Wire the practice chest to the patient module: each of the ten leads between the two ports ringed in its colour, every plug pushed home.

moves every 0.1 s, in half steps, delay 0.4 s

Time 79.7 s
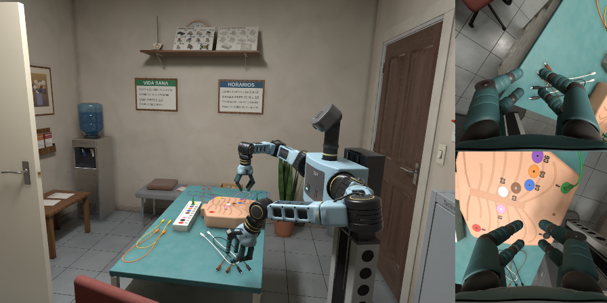C512 R528629632499600508599500513023t518480631i519520631m481520631r481481631e579584684 L513646490462589524458460582023t519519631i519480631m481480631r481519631e599582438

L502496513 B491451438
B492453440
B493461449
B495472464
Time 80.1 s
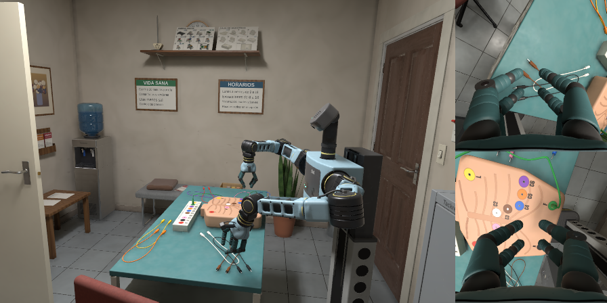C512 R535629650500600509600500504023t518480631i519520631m481520631r481481631e589584695 L507646510464589528466459585023t519519631i519480631m481480631r481519631e590582448

B498486482
hold
hold
hold
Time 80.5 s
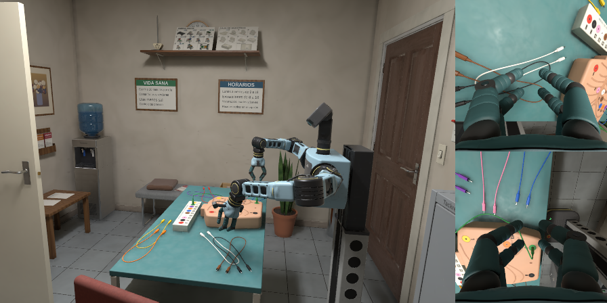C512 R551629683501600507599500488023t518480631i519520631m481520631r481481631e613584720 L502646549469589532479461589023t519519631i519480631m481480631r481519631e572582476

hold
hold
hold
hold
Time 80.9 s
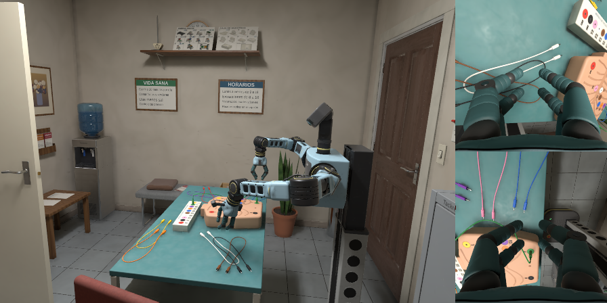C512 R554629687501600508599500485023t518480631i519520631m481520631r481481631e618584724 L501647554470589534482460590023t519519631i519480631m481480631r481519631e569582481

hold
hold
hold
hold
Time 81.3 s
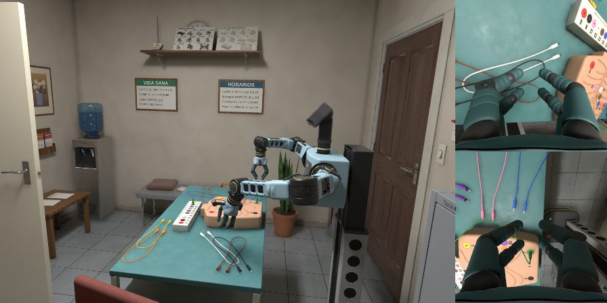C512 R554629688501600508599500485023t518480631i519520631m481520631r481481631e618584724 L501646555470589534482460590023t519519631i519480631m481480631r481519631e569582481

L491498512501508504500
L477498522501516512500
L463498535503528520500
L457498542502538529500
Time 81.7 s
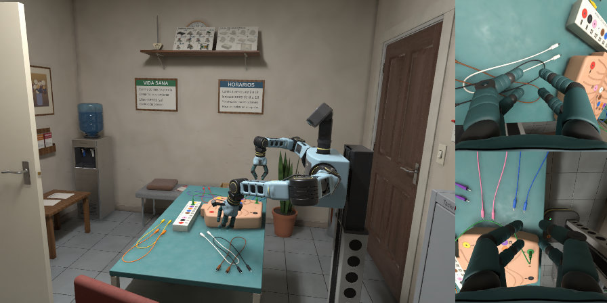C512 R554629687501600508599500485023t518480631i519520631m481520631r481481631e618584724 L501646555470589534482460590023t519519631i519480631m481480631r481519631e569582481

L453496550503546538500
L449496555502552546500
L447498557501556552500
L449502555500558557500
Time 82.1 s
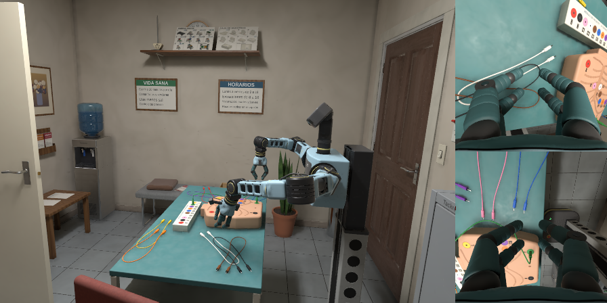C512 R554629687501600508599500485023t518480631i519520631m481520631r481481631e618584724 L497646559468587538495458591023t519519631i519480631m481480631r481519631e566581483

L452512553497556560500
L459524548497552562500e472526526
L470540540496544558500
L480554530495538554500
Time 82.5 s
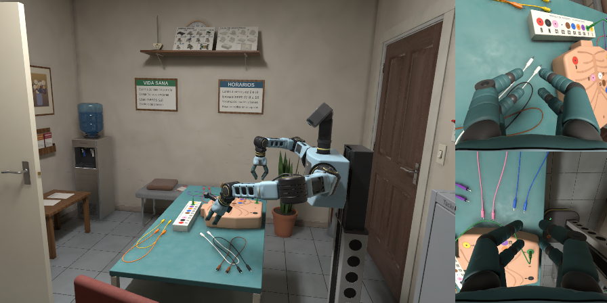C512 R554629688501600508599500485023t518480631i519520631m481520631r481481631e618584724 L487645569460576550535462586023t519519631i519480631m481480631r481519631e561583488

L488560521496530545500
L493560518497524537500
L496550511500514523500
L498540507
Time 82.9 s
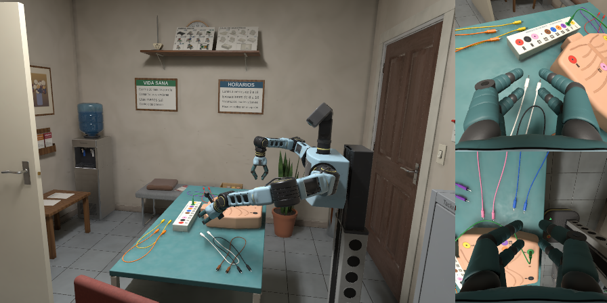C512 R554629688501600508599500485023t518480631i519520631m481520631r481481631e618584724 L480649577453564561567480572023t519519631i519480631m481480631r481519631e556587492

L500524503
L501510502
hold
hold
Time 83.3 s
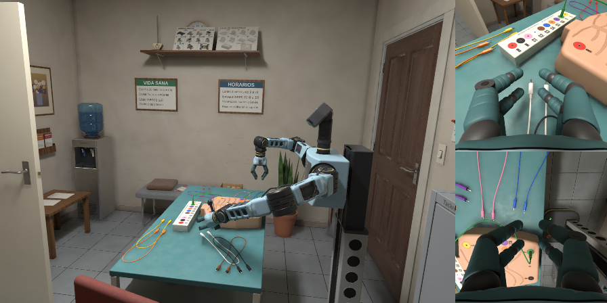C512 R554629688501600508599500485023t518480631i519520631m481520631r481481631e618584724 L478660581450553568580499560023t519519631i519480631m481480631r481519631e554596495

L498510507502500503500
L494522512505500506500
L494532515508502507500
L494534509508502507500
L498528504
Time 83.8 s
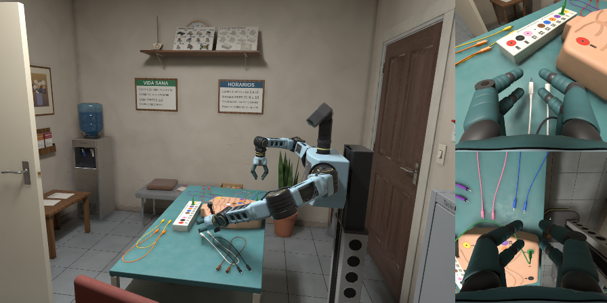C512 R554629688501600508599500485023t518480631i519520631m481520631r481481631e618584724 L477662582450553568580500560023t519519631i519480631m481480631r481519631e554599495

L500520500504500505500
L501510502
hold
hold
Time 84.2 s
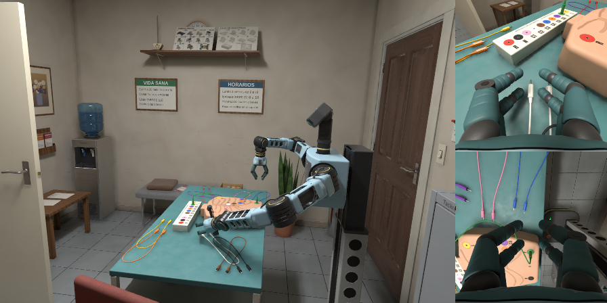C512 R554629688501600508599500485023t518480631i519520631m481520631r481481631e618584724 L476667584449549570581500559023t519519631i519480631m481480631r481519631e555609497

hold
hold
L502500499
L502504499
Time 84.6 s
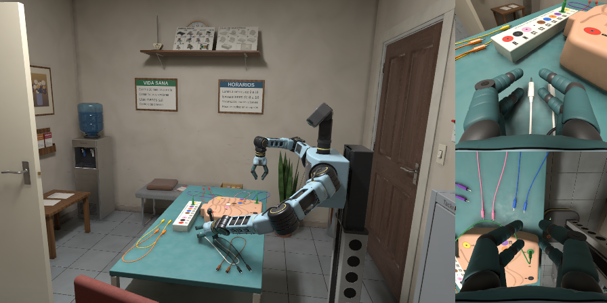C512 R554629688501600508599500485023t518480631i519520631m481520631r481481631e618584724 L476670584448547571581501559023t519519631i519480631m481480631r481519631e557614498

L502506499
L502508499
L503508500
L503508500
L502498499
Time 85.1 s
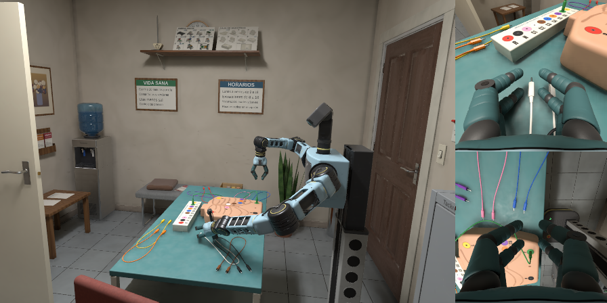C512 R554629688501600508599500485023t518480631i519520631m481520631r481481631e618584724 L476670584448547571581501559023t519519631i519480631m481480631r481519631e557614498

L502498499r500501500
hold
hold
hold
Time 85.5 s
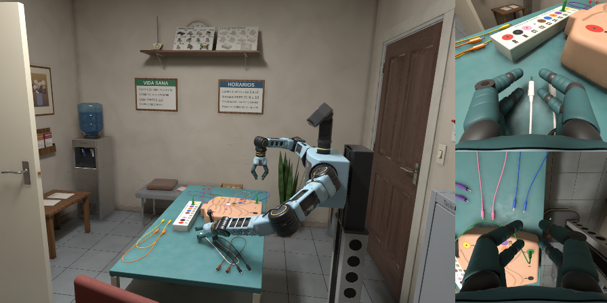C512 R555629688501600508599500485023t518480631i519520631m481520631r481481631e618584724 L476671584448547571581501559023t519519631i519480631m481480631r481519631e557616498

hold
Lt500496500i500504500m500504500r500496500
hold
Lt500496500r500495500
Lt500496500i500504500m500504500r500495500
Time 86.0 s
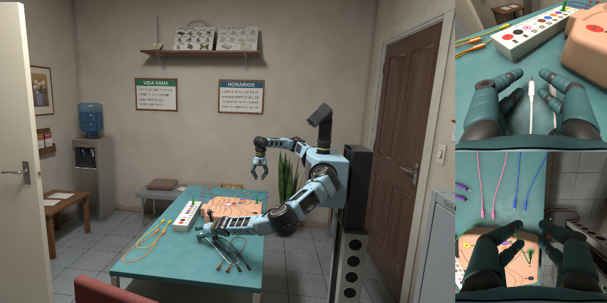C512 R554629688501600508599500485023t518480631i519520631m481520631r481481631e618584724 L475671584448547571581501559023t519519631i519480631m481480631r481519631e557615498

Lt500496500i500504500m500504500r500495500
Lt500496500i500504500m500504500r500495500
Lt500495500i500504500m500504500r500495500
Lt500496500i500504500m500504500r500498500
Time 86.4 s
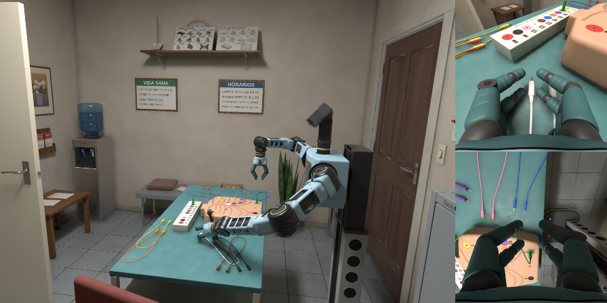C512 R554629688501600508599500485023t518480631i519520631m481520631r481481631e618584724 L476671584448547571581501559016t519515631i519484631m481484631r481516631e557615498

Lt500495500i500504500m500499500r500500499
Lt500495500i500504500r500500499
Li500504500
Li500504500
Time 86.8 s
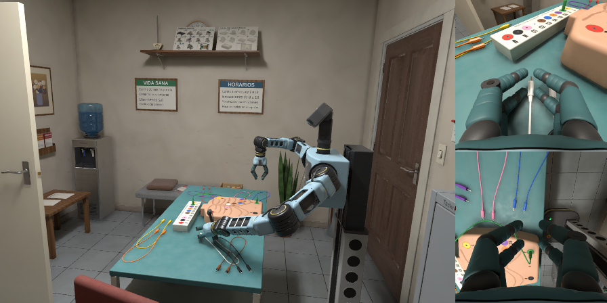C512 R554629688501600508599500485023t518480631i519520631m481520631r481481631e618584724 L476671584448547571581501559006t519510631i519488631m481487631r481512632e557615498

Li500505500
Lt500495498i500506497m500507498r500493498
Lt500496498i500504497m500506498r500495498
Li500504497
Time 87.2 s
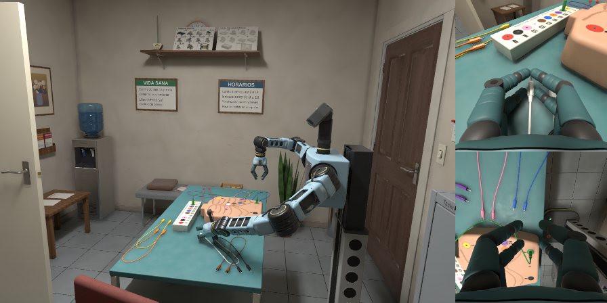C512 R554629688501600508599500485023t518480631i519520631m481520631r481481631e618584724 L476671584448547571581501559000t519506631i519492631m481486631r481512631e557615498

Li500504498r500496499
hold
Lt500509500i500491500m500508498r500492497
Lt500512500m500518491r500484491
Lr500484492
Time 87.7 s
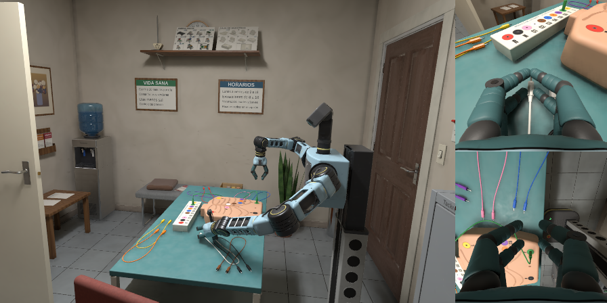C512 R554629688501600508599500485023t518480631i519520631m481520631r481481631e618584724 L476671584448547571581501559000t519505631i519492631m481487631r481511631e557615498

hold
Lm500516492
hold
hold
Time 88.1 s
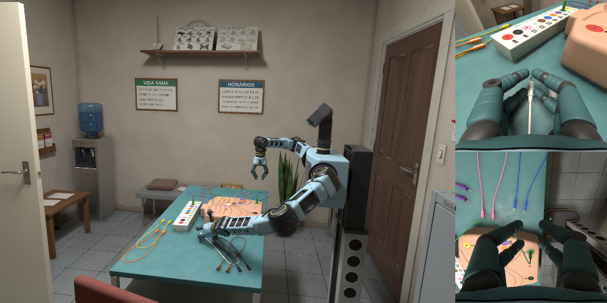C512 R554629688501600508599500485023t518480631i519520631m481520631r481481631e618584724 L476671584448547571581501559007t519511631i519487631m481488631r481511630e557615498

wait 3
L503480498
L503460498
L501430492500498500500
L502410486500496500500
L502386473500490500500e499404468
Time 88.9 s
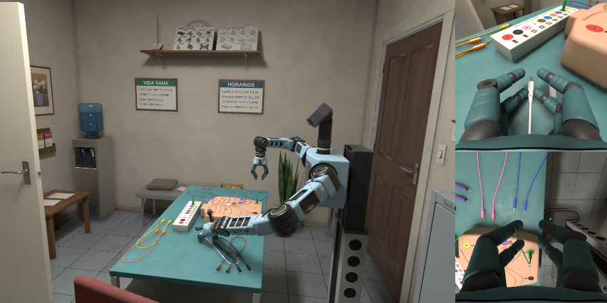C512 R554629688501600508599500485023t518480631i519520631m481520631r481481631e618584724 L476671584448547571581501559017t519517631i519483631m481489630r481510630e557615498

L502370466500486500500
L503358460501480502500
L503356458500478503500
L502354456501476504500
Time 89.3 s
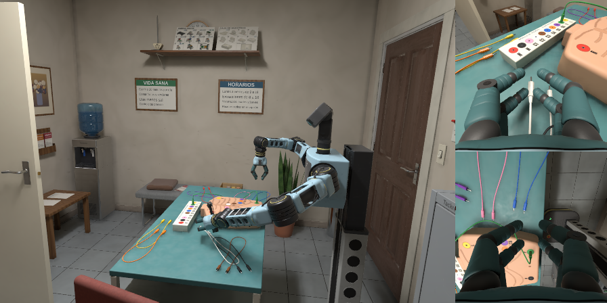C512 R554629688501600508599500485023t518480631i519520631m481520631r481481631e618584724 L475659583447547570580501560017t519517631i519483631m481489630r481510630e556605495

L502352456501474504500
L502352459501472504500
L504352462501472504500
L505350466502470506500e511462494
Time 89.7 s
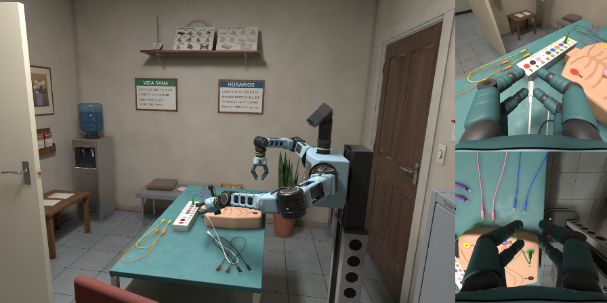C512 R554629687501600508599500485023t518480631i519520631m481520631r481481631e618584724 L475634575438546563572502569017t519517631i519483631m481489630r481510630e561594487

L507350472502470506500e503460500
L507348480502470509500e493460508
L509348486502470509500e483458518
L511348492503468508500e476452525
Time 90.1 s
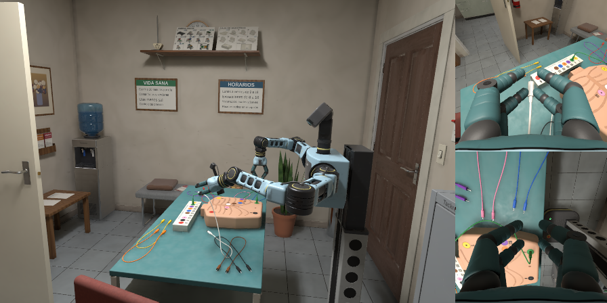C512 R554629687501600508599500485023t518480631i519520631m481520631r481481631e618584724 L475608568427544552560503580017t519517631i519483631m481489630r481510630e567589483

L514348495503468508500e472446533
L513348498503468508500e469438543
L514348499503470510500
L515348496503470510500
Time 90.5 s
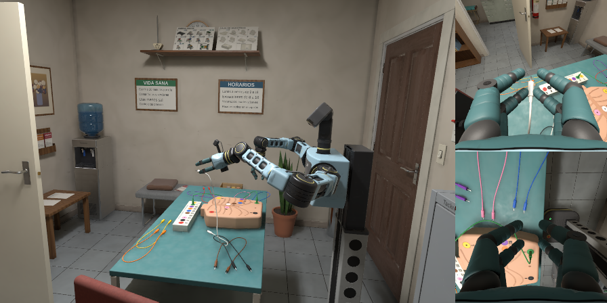C512 R554629687501600508599500485023t518480631i519520631m481520631r481481631e618584724 L476581564417540538544504590017t519517631i519483631m481489630r481510630e566582483

L514350489503470510500
L510356470504470509500
L505366446503472510500
L499388416504474512500
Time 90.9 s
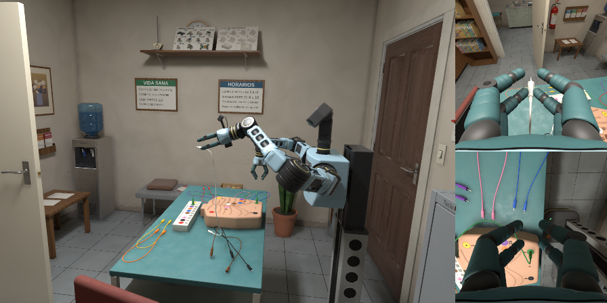C512 R554629688501600508599500485023t518480631i519520631m481520631r481481631e618584724 L478554563409536523526504597017t519517631i519483631m481489630r481510630e561571490

L492412389504476512500
L484440368503478510500
L473460360503478510500e523506470
L453476370502482509500
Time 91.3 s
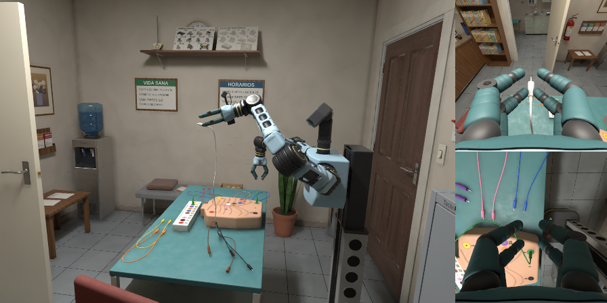C512 R554629688501600508599500485023t518480631i519520631m481520631r481481631e618584724 L479529557405530507508503600017t519517631i519483631m481489630r481510630e559560499

L435486389503484508500
L419496425
L415504459
L424506485
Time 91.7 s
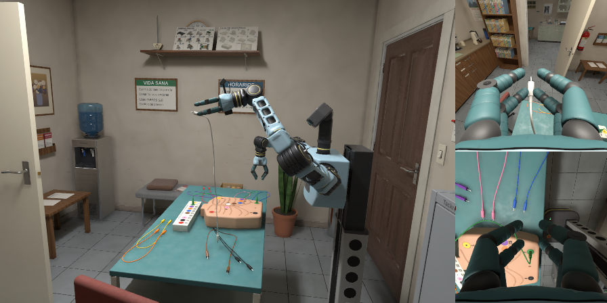C512 R554629687501600508599500485023t518480631i519520631m481520631r481481631e618584724 L475518534403525494494501600017t519517631i519483631m481489630r481510630e562559496

L440508497
L467504502
L487502502
hold
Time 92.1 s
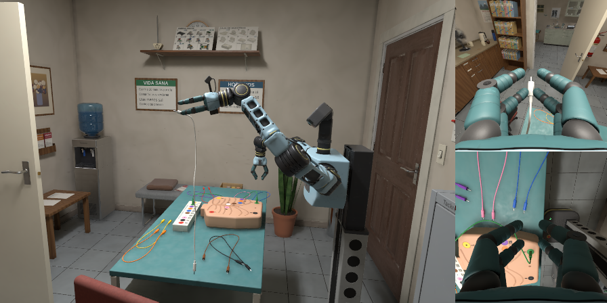C512 R554629687501600508599500485023t518480631i519520631m481520631r481481631e618584724 L463517521403523490489499599017t519517631i519483631m481489630r481510630e561559497

hold
hold
hold
hold
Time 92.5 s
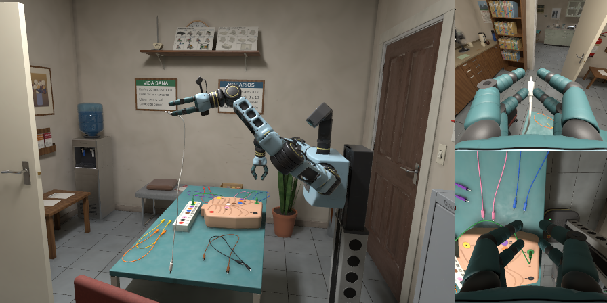C512 R554629688501600508599500485023t518480631i519520631m481520631r481481631e618584724 L454518521403523489489499599017t519517631i519483631m481489630r481510630e558558502

hold
hold
hold
hold
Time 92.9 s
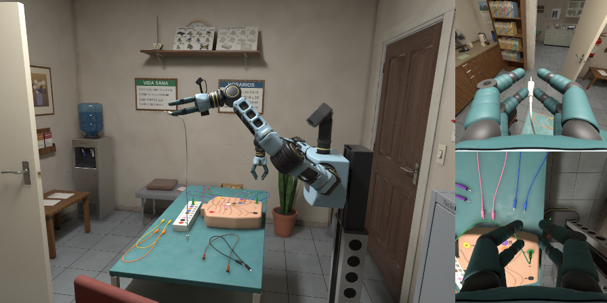C512 R554629688501600508599500485023t518480631i519520631m481520631r481481631e618584724 L454519521403522489489499599017t519517631i519483631m481489630r481510630e558559502

hold
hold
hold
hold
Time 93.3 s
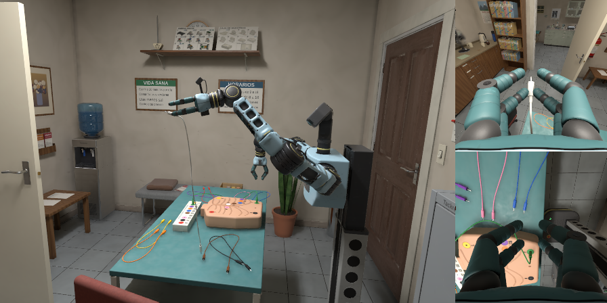C512 R554629687501600508599500485023t518480631i519520631m481520631r481481631e618584724 L454519521403522489489499599017t519517631i519483631m481489630r481510630e558559502

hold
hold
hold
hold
